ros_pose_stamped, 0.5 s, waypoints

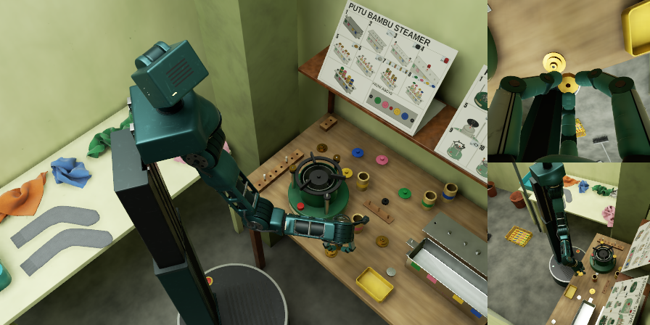R 455 -105 100, 0 1 -100, -39 -92 -1, 20, tips 0 -19 151, 16 9 151, -16 9 151. Base. Camera 111 -838 1648, 5 61 -79, 97 -22 -11
pose: {position: {x: 0.4547, y: -0.1046, z: 0.1001}, orientation: {x: -0.980, y: 0.201, z: 0.002, w: 0.003}}
gripper: {position: 0.0204}
thumb: {thumb_x: 0.0000, thumb_y: -0.0186, thumb_z: 0.1511}
index: {index_x: 0.0157, index_y: 0.0091, index_z: 0.1505}
middle: {middle_x: -0.0162, middle_y: 0.0093, middle_z: 0.1505}
base: {forward: 0.0000, left: 0.0000, turn_left: 0.000}

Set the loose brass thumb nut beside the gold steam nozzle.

pose: {position: {x: 0.4516, y: -0.1506, z: 0.0213}, orientation: {x: -0.963, y: 0.271, z: -0.001, w: 0.000}}
gripper: {position: 0.0060}
thumb: {thumb_x: 0.0000, thumb_y: 0.0012, thumb_z: 0.1403}
index: {index_x: -0.0023, index_y: -0.0059, index_z: 0.1375}
middle: {middle_x: 0.0029, middle_y: -0.0057, middle_z: 0.1375}
base: {forward: 0.0001, left: 0.0000, turn_left: 0.000}
